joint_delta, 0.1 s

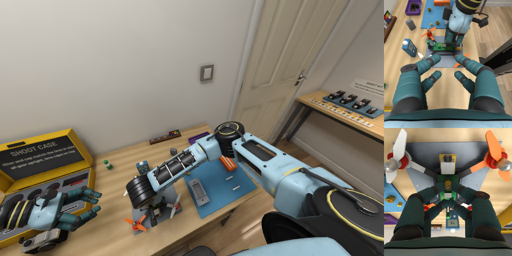R joints 74 13 -103 106 54 -81 10, 382 29 873, 26 0 -97, 1 100 0, 7, tips 19 -11 131, 19 12 131, -19 6 130, -19 -6 130. L joints 56 81 -73 113 131 -57 9, 394 193 989, -2 -79 -62, -100 2 0, 26, tips 19 21 131, 19 -21 131, -19 -21 131, -19 21 131. Torso joints 748. Base. Camera 129 -34 1456, 67 -32 -67, -42 -91 0

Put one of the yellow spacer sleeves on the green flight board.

R488496490487486512500493t500506498i500490496m500493497r500507497 L500500500500500500500499t500500500i500500500m500499500r500501500 B500500500
